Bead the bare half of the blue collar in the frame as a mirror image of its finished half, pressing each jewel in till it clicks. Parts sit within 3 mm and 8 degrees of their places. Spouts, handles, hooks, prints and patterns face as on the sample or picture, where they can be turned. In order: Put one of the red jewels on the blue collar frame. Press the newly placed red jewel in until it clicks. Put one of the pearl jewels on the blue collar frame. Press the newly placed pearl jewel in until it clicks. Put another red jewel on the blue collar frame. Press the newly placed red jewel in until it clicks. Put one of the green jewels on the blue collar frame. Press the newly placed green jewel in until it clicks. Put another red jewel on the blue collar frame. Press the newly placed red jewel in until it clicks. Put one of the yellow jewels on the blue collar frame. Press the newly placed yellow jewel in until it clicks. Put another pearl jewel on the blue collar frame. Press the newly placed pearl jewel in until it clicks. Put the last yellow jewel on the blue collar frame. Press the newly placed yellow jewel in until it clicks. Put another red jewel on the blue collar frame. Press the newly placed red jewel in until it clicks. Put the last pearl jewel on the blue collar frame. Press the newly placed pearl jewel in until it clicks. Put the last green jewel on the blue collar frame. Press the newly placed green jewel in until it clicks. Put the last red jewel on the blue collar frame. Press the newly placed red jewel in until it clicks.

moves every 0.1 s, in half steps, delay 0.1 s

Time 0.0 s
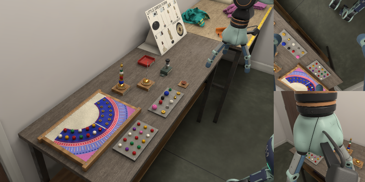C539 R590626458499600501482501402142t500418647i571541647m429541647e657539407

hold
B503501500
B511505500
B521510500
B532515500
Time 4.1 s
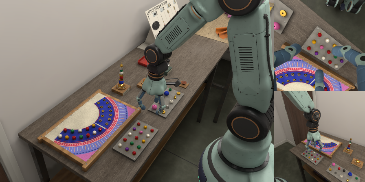C539 R521674441500600500458500409057t500456647i529517647m471517647e563544403

R506570501500510500500t500512500i493496500m507496500
R506570501500510500500t500513500i495497500m505497500
R504568499500508500500t500513500i496498500m504498500
R504562499500506500500t500503499i495497498m505497498
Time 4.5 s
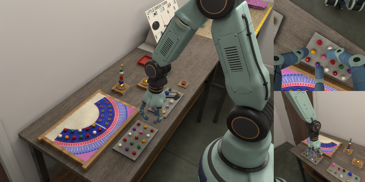C539 R523690441500600500451500413034t500471647i520512647m480512647e553550411

R502544500500506502500t500511495i483490491m517490491
R502528502t500504499i495497498m505497498
Rt500513496i488493494m512493494
R500504500t500516493i485491490m515491490
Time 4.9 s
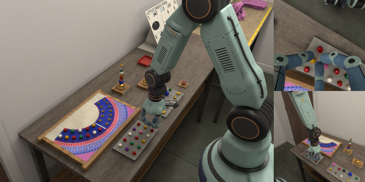C539 R523699441500600500448500415012t500481644i509506643m490506643e546556417

Rt500498502i508505504m492505504
hold
hold
R502500502
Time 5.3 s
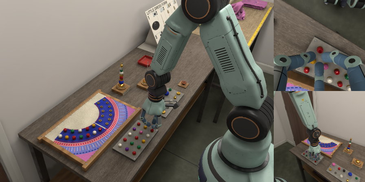C539 R523699441500600500448500415017t500482646i514508645m486508645e546556418

R505502503
R505504507
R507506507
R505508507
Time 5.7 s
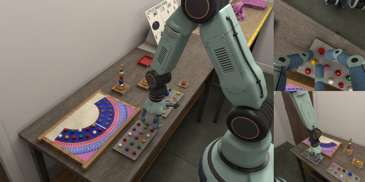C539 R524700442500600500448500415024t500480646i517510647m483510647e546556418

R503510504
R500510500
R500510500
R500512500
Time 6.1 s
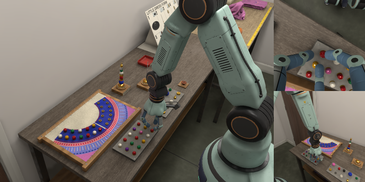C539 R524702443500600500448500415024t500480646i517510647m483510647e545558420

R500512500
R500510500
R500510500
R500510500
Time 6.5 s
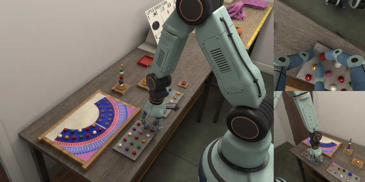C539 R524704443500600500448500415024t500480646i517510647m483510647e543559421

R500508500
R500506500
R500504500
R500504500
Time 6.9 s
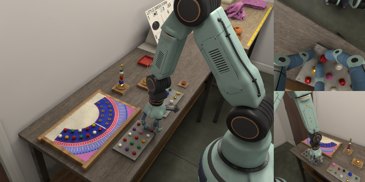C539 R524706443500600500448500415024t500480646i517510647m483510647e542561422

R500504500
R500506500
hold
R500500500
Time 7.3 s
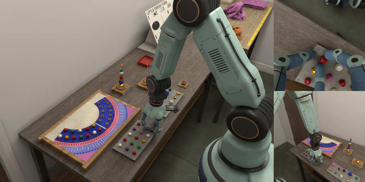C539 R524706443499600500448500415024t500480646i517510646m483510646e541561423

Ri501500500m499500500
hold
Rm499500500
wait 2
Rm499500501
R499498496500502498500
R497498492m498500501
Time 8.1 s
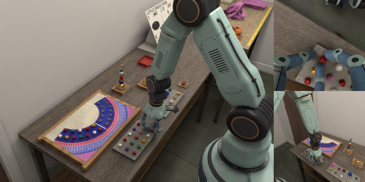C539 R524706443500600500448500415025t500480646i518510646m483510646e542561423

R497498490m499500500
R499500490m500500499
R499502494
R500504498m501500500
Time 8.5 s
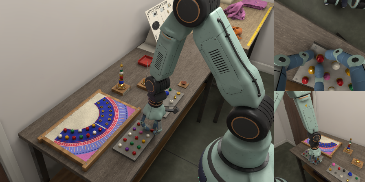C539 R524706441500600500447500415025t500480646i518510646m482510647e541561421

hold
R500500500
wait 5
R500502500
R500506500m500501500
R500510500502498500500
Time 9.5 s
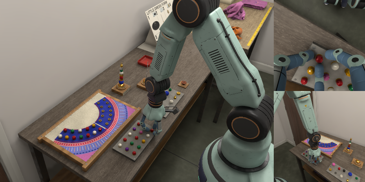C539 R524706441500600500447500415025t500480646i518510646m483510646e541561421

R500510500
R500510500500500500500m499501501
Rt500499501i500500501
hold
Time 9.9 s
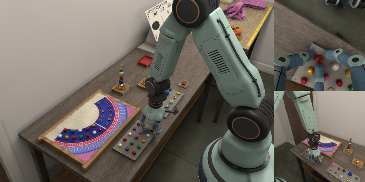C539 R524706441500600501448501415025t500480646i518510646m483510646e541561421

Rt500503499i495497498m504498498
Rt500507497i490494496m509494496
Rt500510496i487492494m513492494
Rm510494495
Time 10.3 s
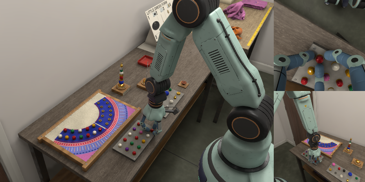C539 R524707441500600501448501415019t500482645i514508645m485509645e541561421

hold
Rt500505498m508496496
hold
hold
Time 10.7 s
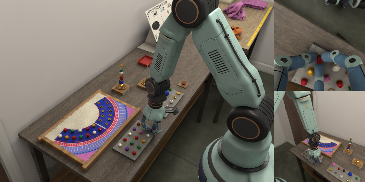C539 R524707441500600501448501415012t500486644i512506644m488506644e540561422

R498496500t500504499i494497497m507497497
R498484500t500503500i495498498m506498498
R494464501500504500500t500502499i495499498m505498498
R486448500500510500500t500502499
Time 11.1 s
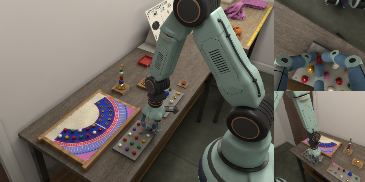C539 R523705441500600500447501415012t500486645i512506644m488507644e541560421

R460446504500516500500i496499498m504498498
R432454508500520500500
R412472509500522500500t500502499
R404488510500526500500
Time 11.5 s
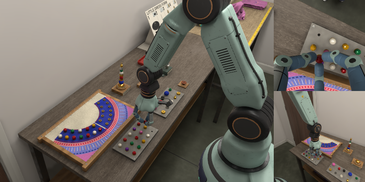C539 R513694442500600501437501422012t500486644i512507644m488507644e546555415

R400498510500530500500
R398500511500530500500i496499499m503499499
R402502510500528500500
R404504510500528502500
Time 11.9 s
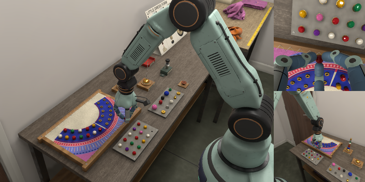C539 R491693444501600500422501438013t500486644i512507644m487507644e537561415

R418506508500526502500t500501499
R434508507500522502500
R456510504500516502500i497499498m504499498
R478510501500510502500
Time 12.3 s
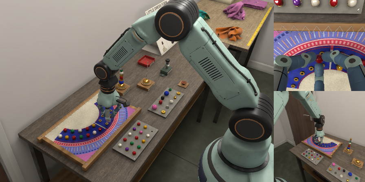C539 R475694445501600500412501453013t500485644i512507645m487507645e529569416

R492506501500506500500
hold
R500500500500500502500
hold
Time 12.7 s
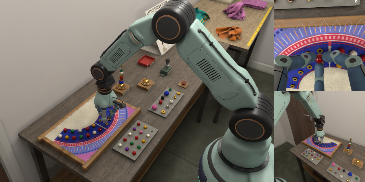C539 R473695445501600500410501456013t500485644i512507644m488507644e527571417

hold
R500510500
R500522500
R500526498
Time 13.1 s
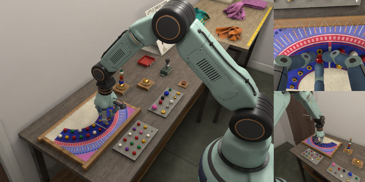C539 R473697445500600500410500456013t500485644i512507644m488507644e527571417

R500522498
R500514500
R500510500
R500506500
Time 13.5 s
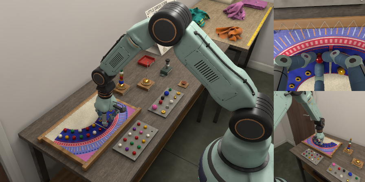C539 R473701445500600500410500456013t500485644i512507644m488507644e525574418

R500504500t500502500i496499499m504498499
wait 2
Rt500501499i498500499m502499499
Rt500500499i500500499m500500499
Rt500498500i502501500m498501500
Rt500497500i502501500m498501500
Rm498501500
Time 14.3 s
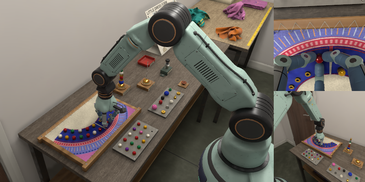C539 R473702445500600500410500456014t500485644i513507644m487507644e524574418

Ri502501500m498501500
R500494500t500497501i503502501m497502501
R500484500t500497502i504502502m496502502
R500480500t500500502i500500502m500500502
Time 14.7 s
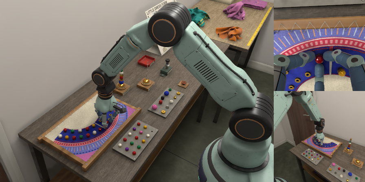C539 R473701445500600500410500456019t500482644i515509644m485509644e525574418

R500484500
R500490500t500504501i497499501m503498501
Rt500504500i496498500m504498500
Rt500505500i496498500m504497500
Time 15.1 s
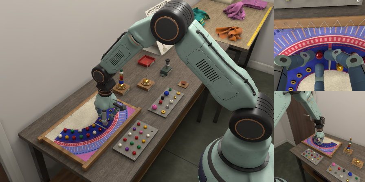C539 R473698445500600500410500456020t500482646i516509647m485509647e526572417

Rt500505500i495497500m505497500
R500502500t500505500i496497500m504497500
Rt500505500i496497500m505497500
R500506500t500505500i495497500m505497500
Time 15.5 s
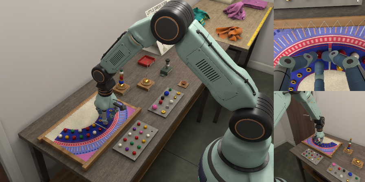C539 R473698445500600500410500456009t500488647i511506647m489506647e526572417

R500510500t500505500i495498500m505497500
R500514500t500505500i495498500m505498500
R500516500t500505497i492496495m509495495
R500520500i492495494
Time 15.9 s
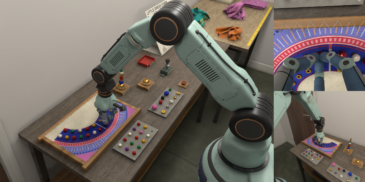C539 R473699445500600500410500456001t500492647i508505648m493504648e525573418

R500524500500500498500m508495494
R500524500i492496495
hold
hold
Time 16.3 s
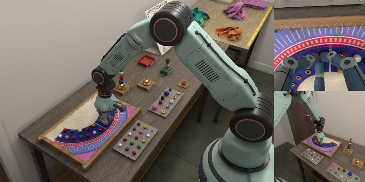C539 R473700445500600501410500456002t500492646i509505647m493504647e525574418

R500508500
R500494500t500504499i493497497m506496497
R500486498t500501499i498499499m502499499
R503480495500502500500t500499500i501500500m499501500
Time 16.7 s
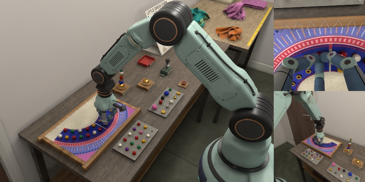C539 R473699445500600500410500456000t500493646i507504646m494504646e525573418

R514476482500512500500t500489500i509505500m490506500
R523474464500522500500
R534480443500528500500i507504500m492504500
R542490427500532500500t500496501
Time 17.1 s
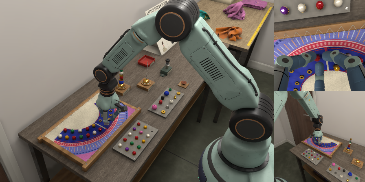C539 R477694440500600500406500467017t500483646i514508646m486508646e529568415

R547498420500536500500
R547506422500538498500
R539518438500538498500
R526528458500534500500
